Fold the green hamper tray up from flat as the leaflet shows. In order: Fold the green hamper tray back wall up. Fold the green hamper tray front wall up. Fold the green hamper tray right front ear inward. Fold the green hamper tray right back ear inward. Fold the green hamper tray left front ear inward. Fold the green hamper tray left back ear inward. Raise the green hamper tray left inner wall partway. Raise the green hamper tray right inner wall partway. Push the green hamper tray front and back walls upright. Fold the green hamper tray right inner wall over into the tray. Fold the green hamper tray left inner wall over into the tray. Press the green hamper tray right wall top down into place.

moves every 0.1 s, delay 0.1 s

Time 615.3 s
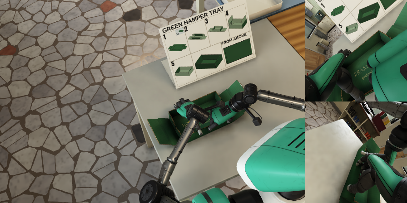C556 R533818430493598519407500463048t515503625i516590626m506544574r490540566l479539559e637778408 L505817439502600496537496407096t515536607i521369606m504370608r488369605l470376585e470787347

R501500498i497502499
R503497492 L500501500
R506492483 L500501500i500505503
R515481486498499502500t500497500i500503500 Lm500499500
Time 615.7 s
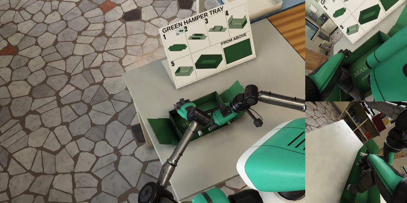C556 R534818428493598519407501463049t515503625i513591625m506544574r490540566l479539559e638778408 L505818439500600499537499407096t515537606i522370607m504370608r488369605l470376585e469787346

R525468499494498504500t500499500i502500501 L500501501
R531461510491498506500t500495500i502504501
R533460515490498506500t500499500i501500500 L500501502i499504503
R533467522490499506500t500495500i500504500e519484496
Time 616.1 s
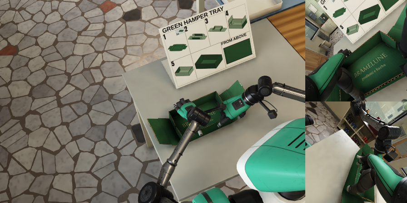C556 R545805428487599510408492462055t515500625i515595626m506544574r490540566l479539559e647774406 L505818439500600499537499407096t515537606i522371607m504369608r488369605l470376585e469787346

R534478531491499507500t500498500i500502500 L500501502
R534487538491499508500t500495500i500505500
R534493542491499508500t500498500i500502500
R534496543492499507500t500496500i500503500
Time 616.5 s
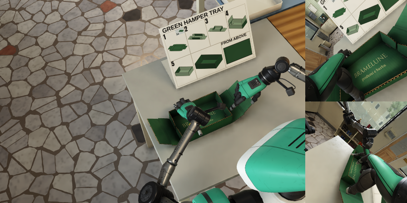C556 R558796442477597497410477463061t515495625i515599626m506544574r490540566l479539559e653769405 L505818439501600499537499407096t515537606i521371608m504369608r488369605l470376585e470787346

R534499543493499507500t500499500i500501500 Li500502502
R535506539494500507500t500496499i500504499 Li500502501
R537515534495500508500t500499500i500501500 Lt501499500
R539522531496500508500t500495499i500504499 Li500502501
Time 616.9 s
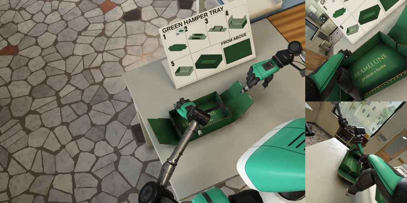C556 R574798461465592485414462465067t515491624i515602625m506544574r490540566l479539559e648770407 L505818440501600499537499407096t515537606i521371608m504369608r488369605l470376585e470787346

R540525530497500508500
R529519521498500506500 Li500501501
R513509509i500502499
R502502502 Lt501498502
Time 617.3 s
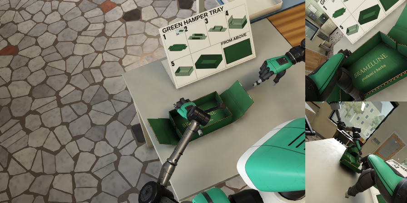C556 R585805470456588482419452467071t515488623i515603624m506544574r490540566l479539559e642770410 L505818440500600499537499407096t515537605i521371608m504369608r488369605l470376585e470787346

Li501501500
hold
hold
Lt500498502i500500501
hold
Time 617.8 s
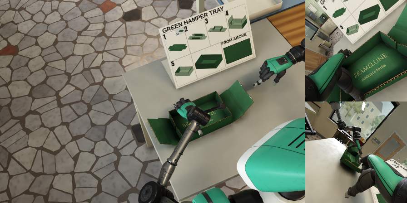C556 R585806470457588482418453467070t515488623i515601625m506544574r490540566l479539559e642770410 L505818439501600499537499407096t515537606i521371607m504369608r488369605l470376585e470787346

hold
hold
hold
Li501501500
hold
hold
hold
hold
Li500501501
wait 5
Ri502504499m500500507 Li499501501
Ri505505499m499505526
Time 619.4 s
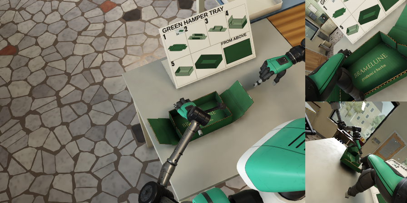C556 R585806470457588482418453467070t515488623i515601625m506544574r490540566l479539559e642770410 L505818439500600499537499407096t515536606i521370607m504369608r488369605l470376585e470787346

Ri507504499m499530544
Ri506502500m499552540
Rm500551522 Lt500498501i500502500
Ri502500500m502534505
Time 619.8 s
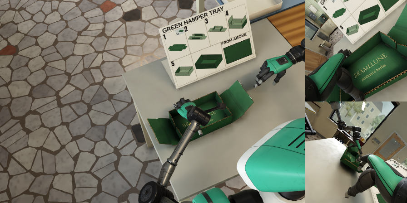C556 R585806470457588482418453467091t515488623i523606624m505582624r490540566l479539559e642770410 L505818440500600499537499407096t515536606i521370607m504369608r488369605l470376585e470787346

Rm501516500
Lt500497502
R498501501t500506501i500494501m500496500
R493505502500498500500t500511503i500494502m500495500r500500499
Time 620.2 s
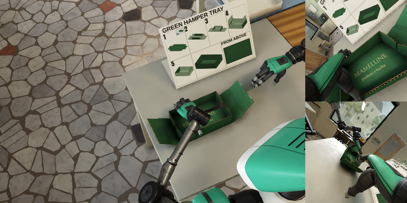C556 R585806470457588482418453467096t515489623i524604625m506605625r490540566l479539559e642770410 L505818440501600499537499407096t515537605i521371606m504369608r488369605l470376585e470787346

R488512503500497500500t500506501i500495501m500498500r500499500 Lt500497503
R487527502t500504500i500495500m501496500r500500501 Li501500501
R489536499t500502499m501495500r500500501
R488524495t500503500i500497500m500495500e497507498
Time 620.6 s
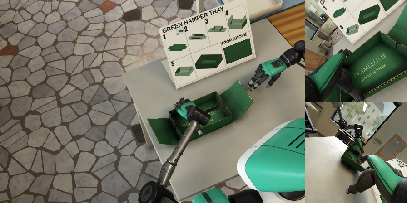C556 R581814470457588481419453465086t515497625i524597626m506600625r490540566l479539559e636771412 L505818440501600499537499407096t515536606i521370606m504369608r488369605l470376585e470787346

R485505494t500506500i500494500m500493500
R480495492t500511500i500489500m500489500
R476493491t500511500i500490500m500488500 Li500502502
R475492490t500503500i500501500m500496500
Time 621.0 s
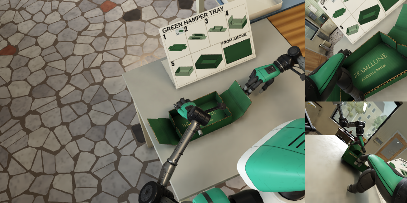C556 R572816467457588481419453465064t515508625i524586626m506587625r490540566l479539559e636774411 L506818439500600499537499407096t515536606i521370607m504369608r488369605l470376585e470787346

R474490489t500512500i500495500m500494500r500500498l500500499
R471487488t501528496i499486499m499487498r500500497l500500497
R468486487t503542489i498477497m499480495r500500497 Li500502501
R467487487t503534488i499479496m500480495r500500497l501500497
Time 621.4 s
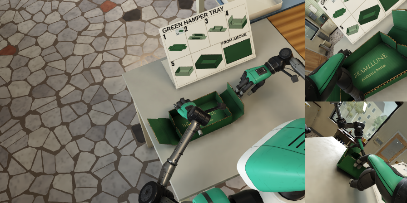C556 R563811462457588481419453465034t516528623i523576625m506576624r490540564l479540557e637775410 L505818440500600499537499407096t515536606i521370607m504369608r488369605l470376585e470787346

R468492487t499478504i501508501m501509503r500500502l500500502
R472498489t497466508m501518505r500500502l500499503
R475503490m501520505e494502501
R478507491500500499500i501506500m500510501r500500501
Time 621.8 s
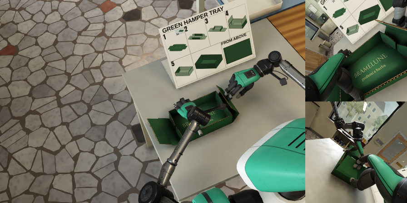C556 R550808457457588481419453465044t515520624i523578626m507580625r490540565l478539559e635777409 L505818440500600499537499407096t515536606i521370607m504369608r488369605l470376585e470787346

R482511493501500497500i500502500
R486514494502500495500m500501500 Li500503502
R490516496503500492500t501503500i500496500m500498500
R492517497505500488500i500495500m500491500 Lt501498501i500503501
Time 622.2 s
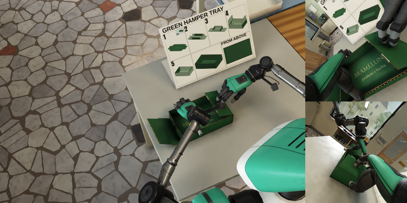C556 R544813454462591483417458464055t515514624i524581626m506587626r490540566l478539559e632778410 L505818440500600499537499407096t515536606i521370607m504369608r488369605l470376585e470787346

R494514498506500487500t501506500i500497500m500498499
R497509499504500491500t501520497i499491499m500491498r500501498l500501498 Li500502501
Rt501515498i499493499m500496499r500500497l501501498
Rt500504500i500495500m500498500r500500497l501501497
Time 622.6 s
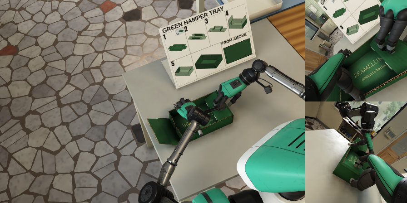C556 R542817453475596489412472461035t516528623i523577625m506579625r490540564l478539558e630777411 L505818439500600499537499407096t515537605i521371607m504369608r488369605l470376585e470787346

Rt499487502i501500500m500498501r500500502l500500502
R501502501500500499500t499491502 Lt500497503
R500504501501500497500t499496501m500501500
R499506501501500496500t500508499i499496500m500497499l501500500
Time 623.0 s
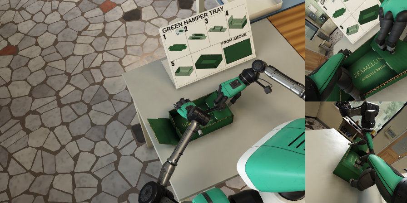C556 R542818453476596489412474461041t515521624i524576625m507578625r490540566l478539560e630776411 L505818439500600499537499407096t515537606i521371607m504369608r488369605l470376585e470787346

R499508501502500495500r500500499l501500498 Lt500497502
R501509501502500495500r500500498 Li499502502
R504508500502500495500r500500498l500500498
R507507499502500496500 Li499502502
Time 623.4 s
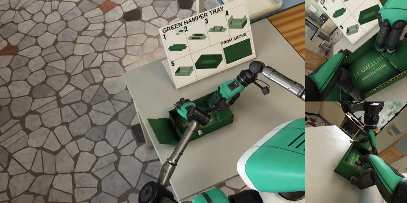C556 R542820453481598491410480460031t515529623i523575625m506576624r490540564l479539558e629776411 L505818439501600499537499407096t515537606i521370607m504369608r488369605l470376585e470787346

R506505500501500497500
Rt500503500i500496500m500498500
Rt500504499i500495499m500497500r500501499
Rt500505499i500494499m500496500l500500499
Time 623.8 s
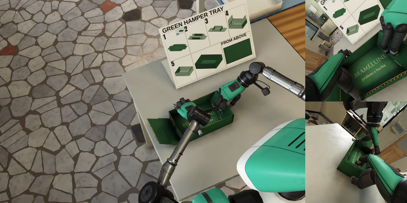C556 R544821453485599493410483460028t515532623i523574625m506575625r490540563l479539557e630776411 L505818440500600499537499407096t515536606i521370607m504369608r488369605l470376585e470787346

Rt501505499i500493499m500495499r500500498 Lt499497502i500502501
Rt501505499i500493499
Rt501505499i500493499m500495499
Rt500505498i499493499m500495499l500501499
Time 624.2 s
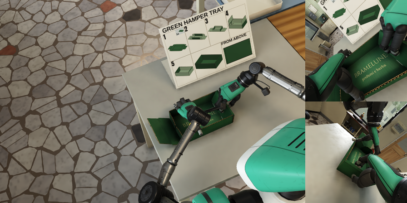C556 R544822453485599493410483460020t516537622i524571625m507572624r491540562l479539556e630776411 L506818440500600499537499407096t515536606i521370607m504369608r488369605l470376585e470787346

Rt500506498i499492499m499495499r499501499
Rt500507498i499492499m499495499
Rt501507498m500495499
Rt501508497i500492498m500494498
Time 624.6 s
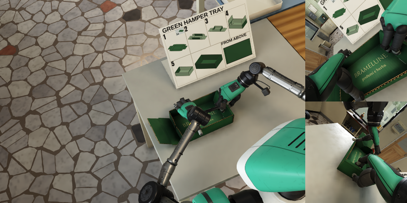C556 R544822453485599493410483460013t516540621i523567625m506568624r490541561l478540555e630776411 L506818440500600499537499407096t515536606i521370607m504369608r488369605l470376585e470787346

Rt501509497i500492498m500494499
Rt501510497i499492498r500500499l501500499
Rt501511496i499493498m500495499
Rt501513495i499492498m500494498
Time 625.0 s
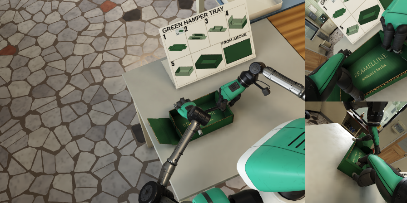C556 R544822453485599493410483460007t516542621i523564624m506564624r490541560l479540555e630776411 L506817440500600499537499407096t515536606i521370607m504369608r488369605l470376585e470787346

R499498499t501514495i499491498m500494498
Rt502515494i499491498m500494498 Lt500497503
Rt502517493i499490497m499493498r500501499l500500499
R499499500t502518492i499489496m499491497 Lt501497503
Rt502519491i498488496 Lt501497502
Rt503521490i498487496m500490496r500500499
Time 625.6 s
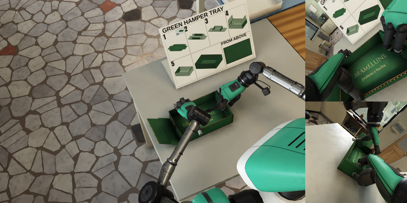C556 R544821453485599493410483460004t516543622i523562625m506562624r490542559l478540553e630776411 L505817440500600499537499407096t515536607i521370607m504369608r488369605l470376585e470787346

Rt503522489 L500497502501499500500t501497502
Rt503523488i498486495m500489495 L500490504501497500500i501502501
Rt503524488i498485495m499488495l500501499 L500481504501497501500i501501501
Rt503525487i498484494r500501499 L500476502t501500500
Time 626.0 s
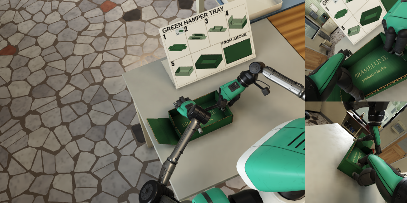C556 R544821453485599493410483460004t516544622i523562625m506562624r490542559l478540553e630776411 L505815441501600500540499408096t515534608i521372608m504369608r488369605l470376585e470787347

Rt503526486m499487494 L501480500t500502498i500499499
L500490500500500500500i500499499
Rt504527485i497483493m500486493r500500499
Rt504528484i497482493m500485493 L500499500
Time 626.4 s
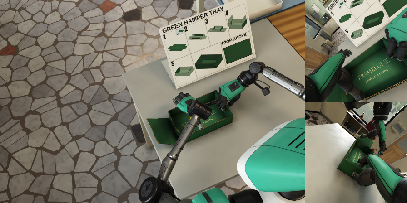C556 R544821453485599493410483460003t516544622i523562625m505562624r490543558l478541552e630776411 L505809441500600500540500408096t515535607i521371607m504369608r488369605l470376585e470785350

Rt504529483l500500499 Lt500501500
Li500501501m500501500
Rt505531482i498481492m499484493r500501499 Lt500496505i501506506m500504503r500508504l499500500
Lt502488510i502511510m501511509r499546510l501520516
Rt505532481i498480492m499484492 Lt502482513i502517513m502513511r501581488l505558518
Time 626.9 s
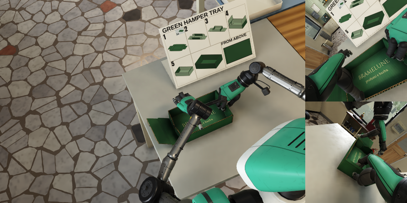C556 R544821453485599493410483460003t516544622i523562625m506562624r490543557l478541552e630776411 L505808441500600500540500408096t515535608i522372609m504371609r488371606l470376585e470785350

Lt501482511i501516510m502515511r502574464l509579488
Lt500487507i500513507m501515509r502540457l507560457
Lt500494503r501511475l503523459
Lt498498501r501502489l501502483
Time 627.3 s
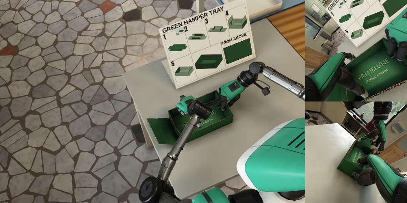C556 R544821453485599493410483460003t516544622i525562625m506562624r490543557l478541551e630776411 L505808441500600500540500408096t517515622i523391623m506388623r489458579l478459580e470785350

Lr500500495l501500498
L500499500500506500500t499499500i500504501r500500496l500500497
L500498500500518500500t500491502i500508502m500505500r500500497l500500497
L499497499500527500500t500496501i500505501m500502500r500500499
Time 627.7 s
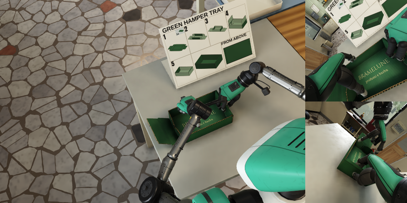C556 R544821453485599493410483460003t516544622i525562625m506562624r490543557l478541551e630776411 L505808441500600500537500407096t515513623i523395624m506394625r490460567l479461562e470785350

L499496499500530500500t500493501i500504500m500504500
L499497499500531499500i500504500m500505500
L499500500500531499500
L500502500500531500500i501504500m500505500
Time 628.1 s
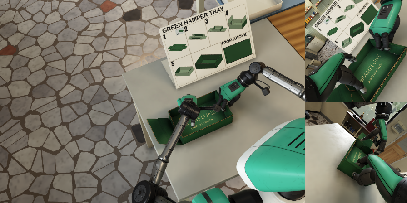C556 R544821453485599493410483460003t516544622i525562625m506562624r490543557l478541551e630776411 L506807441500600500496500400089t515505624i523403625m506399625r490460566l479461560e464782346

L500504501500530500500m500505500
L501505501500530500500t500495499i500503500m500505500
L501505501500530500500t499506499m500505500
L501508500499530500500t500491501i499507500m500506500r500500499l500500498
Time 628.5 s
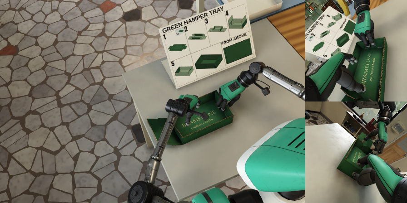C556 R544821453485599493410483460003t516544622i525562625m506562624r490543557l478541551e630776411 L506809441500600500453500412080t515502625i524407626m506406625r490460566l479461560e462780345

L501514500499530500500t500498500i500501500m500502500r500500501l500500499
Ri496479491 L501521499499531501500t500499499r500500501
L501527499499531502500t500501499
L501527499499524502500t500498499
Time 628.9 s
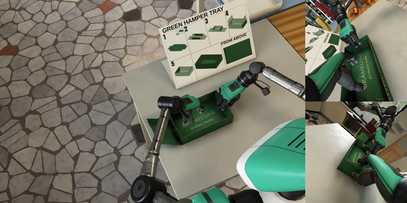C556 R544821453485599493410483460003t516544622i526561625m506562624r490543557l478541551e630776411 L507816441499600499416499446076t515500625i524409626m506409625r490460566l478461559e467778352

L500523499t500493501i500504500m500504500r500500499
L499519499t501479500i499511500m500511499r500500497l501499498
L500517499t499500500i500499500m500499500r500500499l501500500
L500512500t500506499r500500501
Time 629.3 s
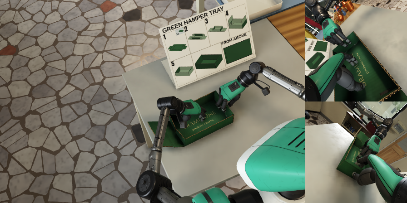C556 R544822453485599493410483460003t516544622i527561625m506562624r490543556l478541551e630776411 L507825441499600499408498460056t516487625i523415626m506416625r490460565l479461558e469780354

L498512499i500493500
L499512499499500502500i500492499m500495500l500500501
Li500492500
Li500491500m501495501
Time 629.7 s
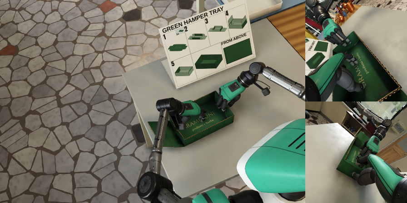C556 R544822453485599493410483460003t516543622i526560625m506562624r490543556l478541551e630776411 L507825441500600500408500460069t515497624i524414625m506412625r490460566l479461559e469780353

R498500500500500500500t502518491i496490496m500492496 Li500491500
R497501499500500499500t501500500i500499500m500499500 Li500490500
R496502499500500499500t500499500i501501500m500501500 Li499489499
R497504500t500499500i501502500m500502500 Lm500496501
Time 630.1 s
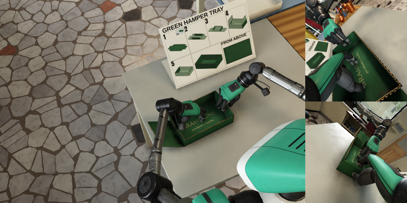C556 R544822453485599494410484461005t516542622i525561625m506562624r490543556l478541551e630776411 L507825441500600500408501460070t515497624i524413626m506410625r490460566l479461560e469780353

R498506501t500502499i500501500m500501500 L501513499i499488499
R500508501t500502499i500501500m500501500 L501515499i500492499
Rt499497501i497499500m500501501r500497510l501498508 L500516499i500501500m500494502
R501506501t500502500i497497500m500498500r500497509l501498507 Lt500498500i500506501
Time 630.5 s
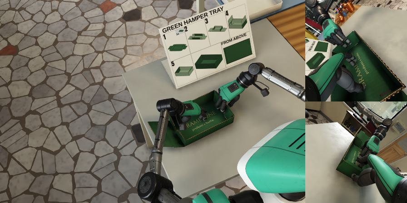C556 R543822453485599494410484461011t516538623i527563625m506564625r490543556l478541551e629776411 L507825441500600501408500460077t515498624i523402625m506412624r490460566l479461560e470781353

R501505501t501513495i496491497m500492497r500499505l501499504 Li500508501m501492502
Rt503528487i497484494m499486494r500501499l500501498 Li501509501m501491503
Rt505535480i497480492m499483491r500500497l501500497 Lt500496501i500510501m500490503
Ri497483493m499485493r500500497l501501498 Li500511501m500489503
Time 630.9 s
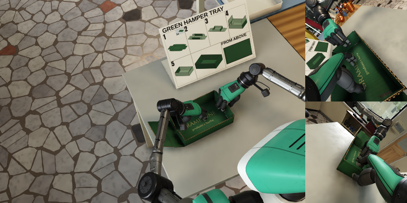C556 R543822453485599494410484460004t515541622i523559624m506560624r490541562l479540556e630776411 L507826441500600501408501460077t515500624i524404625m507413624r490460566l479461560e470781353

Rt505535480i497483493r500500497l501501498 Lt499495501i500510501m500488503
R500504502l500500498 Li500510501
R500503502r500501497l500500498 Lt499495500m500487502
R501500502l500500498 Li500509501
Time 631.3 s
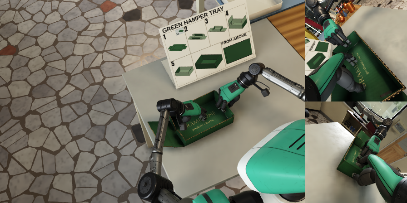C556 R543822453485599494410484460003t515541623i525559624m506560624r490542559l479540554e630776411 L507825441501600501408501460073t515499625i524408625m507412625r490460566l479461560e470781353

R501497502 Lt499495500m500486502
R501494502i496482492m500485492r499501498l500501499 Lm500485502
R501492502 Lt499495500i499509500
R501490502 Li499509500m499485502
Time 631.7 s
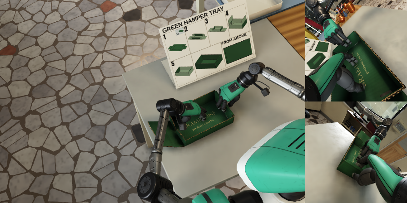C556 R544822453486599494409485460003t516542623i525559625m507560624r490543557l479541552e630776411 L507825441501600501408501460072t515497624i524409626m507411625r490460566l479461560e469781353

Lm499486501
Lm499488502
R499493501t505536479i495480492m497483492r500500499l500501499 Lt501499501
Lt501500501i499505501m499489502
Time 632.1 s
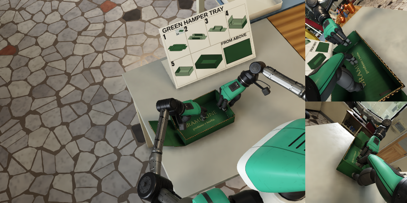C556 R544821453486599494409485461003t516541623i525559625m507560624r489543556l478541552e630776411 L507825442502600502408502460070t514494624i524411625m507407625r490460566l479461560e469781353

Lt501501500
Rt507538477 Lt501502500i500504501m499490502
Lt501503500m499491502
R498496501 Li500504500
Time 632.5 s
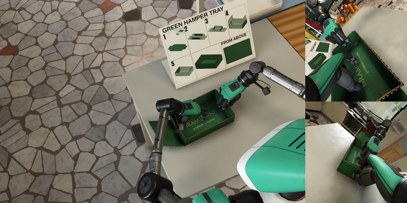C556 R544821453486599493409485460003t513541623i521558625m503559624r490543556l478542551e630775411 L507825442502600502408503460071t515495625i523411626m506407626r490460566l479461560e469781353

R496499501500501501500 Lt501503499i500503500m499492501
R496501500500501502500t503521491i500490496m502491496 L498516496t500499500i500501500m500498501
R496501500t500501500i500501500m500501500 L498512496t500493500i500502500m500503500r500500498l500499498
R496502500t500500499i500502500 L499509497t500491500m501505500r500500497l501500497
R497505499500500498500t500500499i499503500m499503500 Lt500494500i501501500m501504500r500500497l501500497
